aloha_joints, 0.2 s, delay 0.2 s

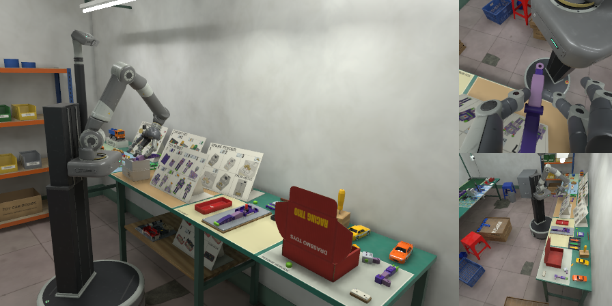R joints -17 22 38 119 -47 98 -116, 276 197 1035, -27 -54 -80, -88 48 -2, 20, tips 0 -21 175, 30 94 176, 0 22 178, -30 94 176. Torso joints 776. Base. Camera 864 -1784 1558, -4 97 -24, 100 4 3
[-0.292, 0.379, 0.661, 2.084, -0.817, 1.714, -2.024, 0.13, 0.000, -0.021, 0.175, 0.030, 0.094, 0.176, 0.000, 0.022, 0.178, -0.030, 0.094, 0.176, 0.776, 0.000, 0.000, 0.000]

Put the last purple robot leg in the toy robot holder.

[-0.159, 0.395, 0.560, 2.057, -0.750, 1.696, -1.984, 0.03, 0.000, 0.000, 0.167, 0.030, 0.094, 0.176, 0.000, -0.014, 0.160, -0.030, 0.094, 0.176, 0.776, 0.000, 0.000, 0.000]
